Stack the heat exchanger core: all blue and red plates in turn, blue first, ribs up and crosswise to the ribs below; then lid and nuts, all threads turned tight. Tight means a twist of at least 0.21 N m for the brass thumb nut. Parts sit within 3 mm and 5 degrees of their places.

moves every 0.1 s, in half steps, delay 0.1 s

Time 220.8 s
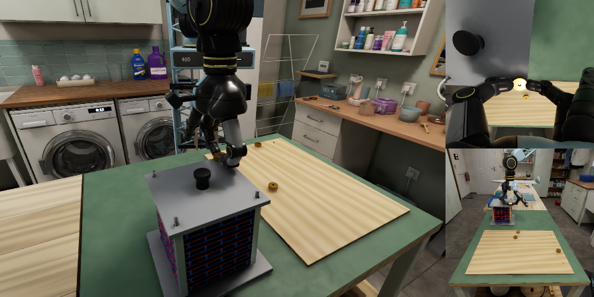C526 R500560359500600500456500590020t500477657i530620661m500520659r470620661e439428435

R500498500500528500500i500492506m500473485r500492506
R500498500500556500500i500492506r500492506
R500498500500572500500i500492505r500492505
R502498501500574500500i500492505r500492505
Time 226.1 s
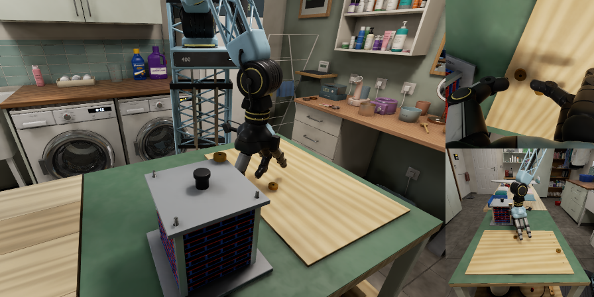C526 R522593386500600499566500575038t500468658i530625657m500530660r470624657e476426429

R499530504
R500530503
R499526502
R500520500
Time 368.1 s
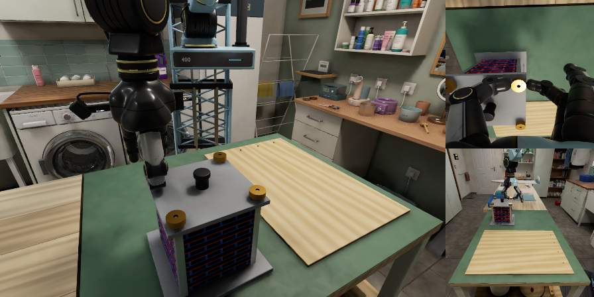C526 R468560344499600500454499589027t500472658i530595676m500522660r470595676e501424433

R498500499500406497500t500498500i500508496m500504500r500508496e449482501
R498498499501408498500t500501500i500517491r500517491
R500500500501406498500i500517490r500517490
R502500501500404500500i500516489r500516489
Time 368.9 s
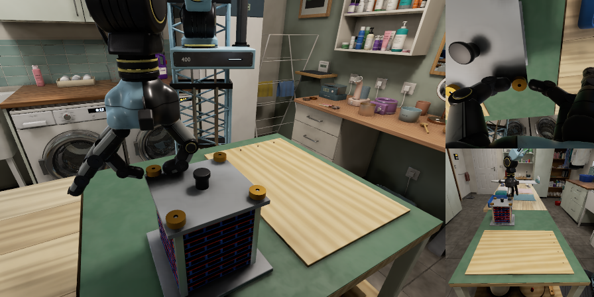C526 R468560344500600500407500465033t500471657i530623658m500527660r470623658e482419434

R502500501501404498500
R500500500500404500500i500501499r500500499
R500500500498404499500
R500500500501428498500r500503497
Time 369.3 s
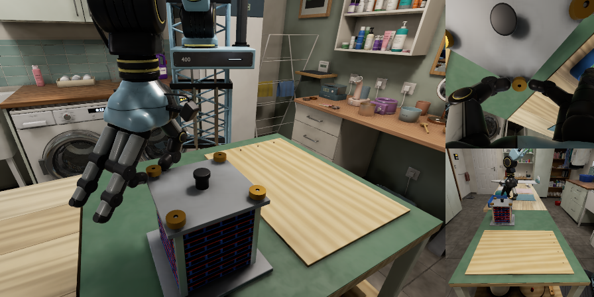C526 R469560343499600500455500411033t500471657i530623658m500527660r470622660e473419434

R500500500501468498500r500503497
R500500500r500503497
Rr500503497
Rr500505496
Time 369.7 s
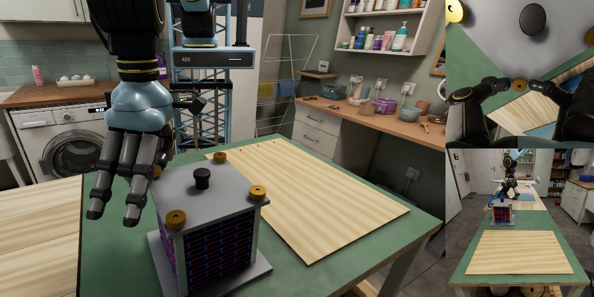C526 R469560343500600500478500403033t500471657i530623658m500527660r470620662e468419434

Rt500504500m500496500
Rt500505500m500495500
Rm500495500
Rt500503500m500495500
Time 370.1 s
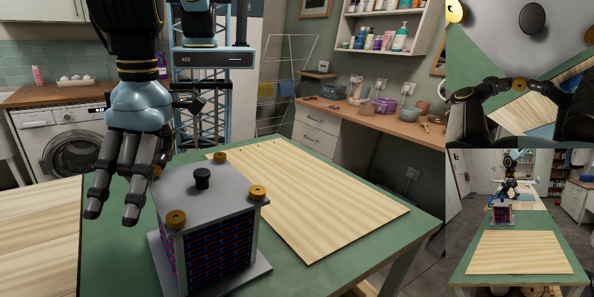C526 R469560343500600500477500403027t500474657i530623658m500524660r470622659e468419434

Rt500498500m500499500
Rt500500499i500500499m500497498r500501499
Rt500503498i500497503m500493496r500497502
Rt500505498i500493506m500491496r500493506
R502500501500520500500i500492506r500491507
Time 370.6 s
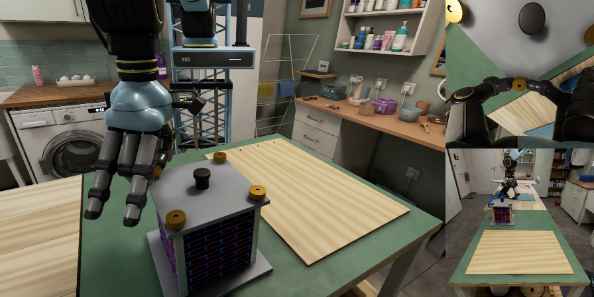C526 R469560343500600500477500403024t500474657i530621661m500521659r470621660e468419434

R502498501500550500500t500506498i500491507m500491496r500493505e517498500
R500498503499574502500i500493505r500494504
R499500502499588502500i500494504r500494504
R499500502500594500500r500494504
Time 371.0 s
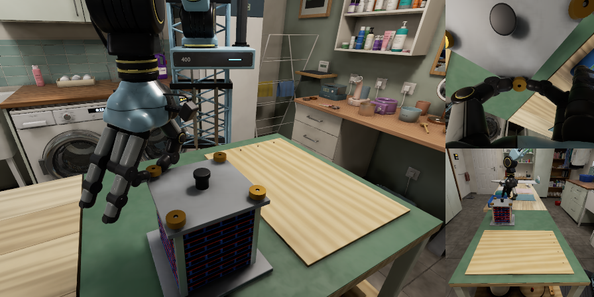C526 R469560343500600500447500415022t500476657i530612668m500521659r470611668e472419434

R500498500500596500500i500496502r500494503
R499498502500596503500i500496502
R499500502500596503500i500495503r500497501
R500500500499596502500i500494503r500495503
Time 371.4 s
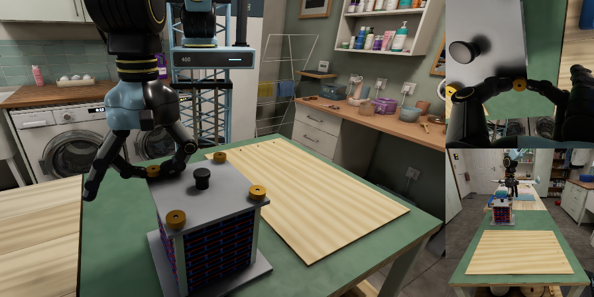C526 R468560344500600500404500472022t500476657i530605671m500521659r470603672e481419433

R500498500499596502500r500494503
R499498502500596500500
R499500502500596500500i500497501
R499500502500596503500i500497501r500497501
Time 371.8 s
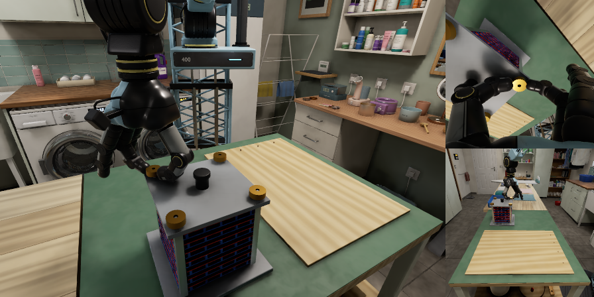C526 R469560344500600500414500552021t500476657i530599675m500521659r470597676e491421433

R499498502500596503500i500496501m500491497
R500498500499594502500e534512501
R500498500500592500500
R499500502500592500500
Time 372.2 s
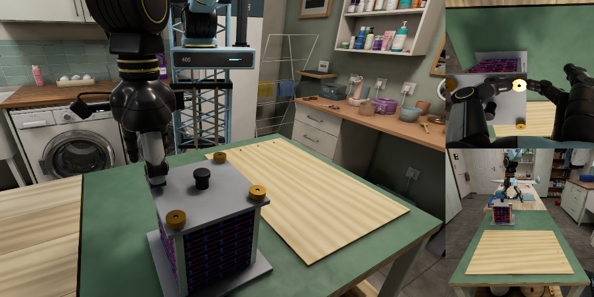C526 R469560344500600500470500595022t500475657i530595676m500520660r470594676e500424433

R500500500500592500500
R500498500500576500500
R499500502502540501500
R499500502500512503500
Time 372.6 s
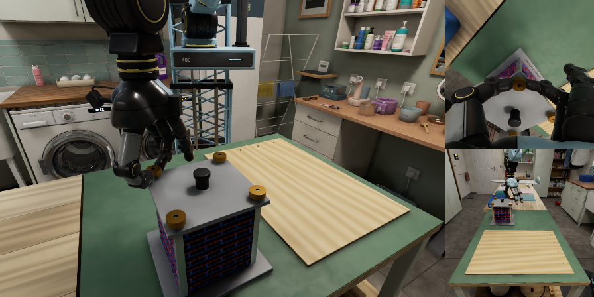C526 R469560344500600500526500596022t500475657i530594676m500520660r470594676e507428433

hold
hold
R500500500501494498500t500503499m500495498
R500498500500486497500t500501500m500499500
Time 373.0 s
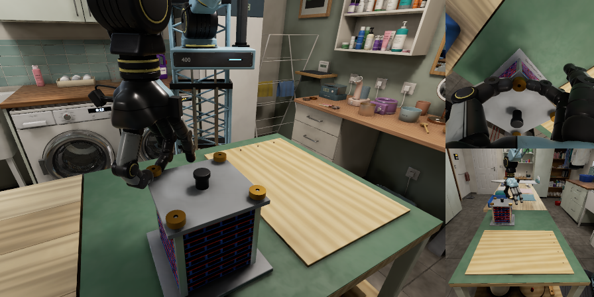C526 R469560344499600500531500595022t500475657i530594676m500520660r470594676e508428433

R499500502498472499500t500499500m500501500
R499500502500454500500
R500500500500432500500t500499499m500501499
R500500500500414500500t500499500
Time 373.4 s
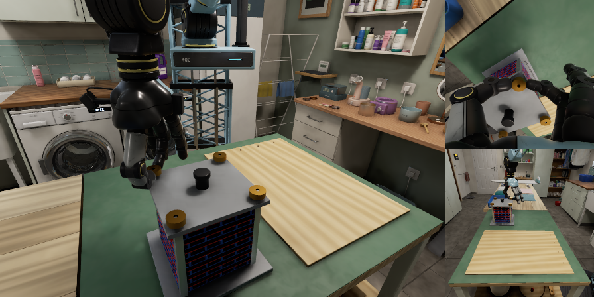C526 R469560344500600501504499600025t500474658i530594676m500522661r470594676e506427433

R499498502500408500500t500496500i500502499m500504500r500502499
R500498500498408499500t500495500i500514493m500505500r500515492
R500500500500406497500i500520489m500504500r500517491
R498500499501406498500t500499501i500517490r500516490
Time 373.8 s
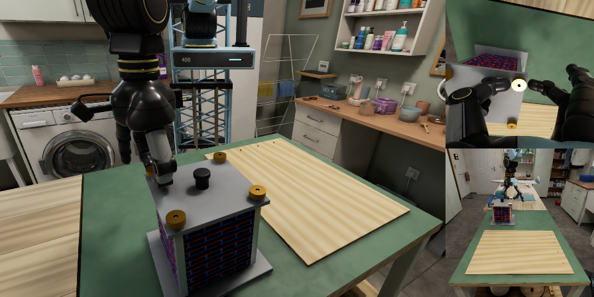C526 R469560344500600500439500579033t500470657i530603672m500526660r470603672e498423433

R498500499500406500500t500501501i500514490r500516489
R500500500500406500500t500502500i500511492r500513490
R502498501501404498500i500509493r500509493
R500498500500404497500r500503497
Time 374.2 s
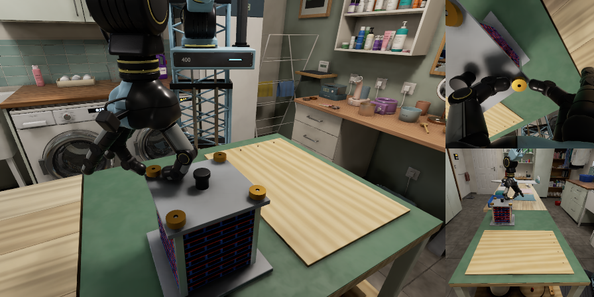C526 R469560344499600500402499519033t500470658i530622660m500527660r470622660e489421433

R498500499500404497500r500504497
R500500500500404500500i500501499
R500500500500402500500r500502498
R502500501501402498500
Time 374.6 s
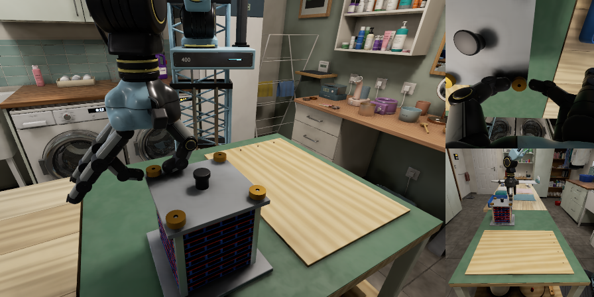C526 R469560343499600500415499448033t500471658i530624657m500527660r470624657e479419434

R500500500501404498500
R500500500500404497500
R500500500500430497500
R499498502500470500500
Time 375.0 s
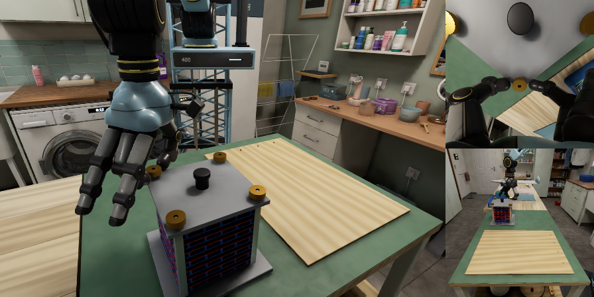C526 R469560343500600500464500407033t500471658i530624657m500527660r470625657e470419434

R500500500500494500500
R503500500
hold
Rt500504500m500496500
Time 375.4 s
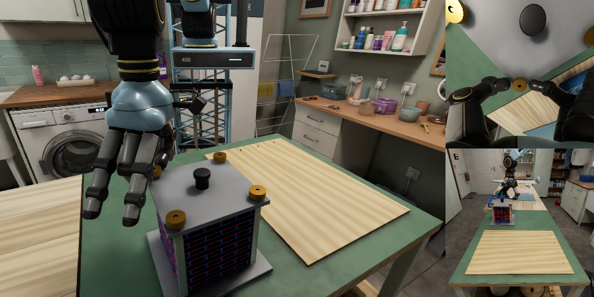C526 R469560343500600500477500403033t500471658i530624657m500527660r470625657e468419434

Rt500505500m500495500
Rm500495500
Rt500503500m500495500
Rt500498500m500495500
Rt500499499i500499501m500497498r500499501
